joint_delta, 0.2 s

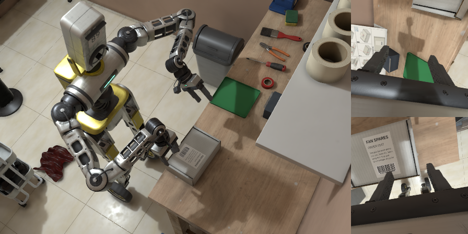R joints 72 30 -69 109 64 -102 75, 453 -95 152, 25 -1 -97, -7 -100 0, 67. L joints 73 62 -75 137 43 -80 -19, 448 198 197, 70 -5 -71, -71 5 -70, 80. Torso joints 484. Base. Camera 901 -566 1560, -33 39 -86, 85 52 -9

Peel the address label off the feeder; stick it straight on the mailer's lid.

R544603505550574505467515 L500500500500499499500500 B500500500
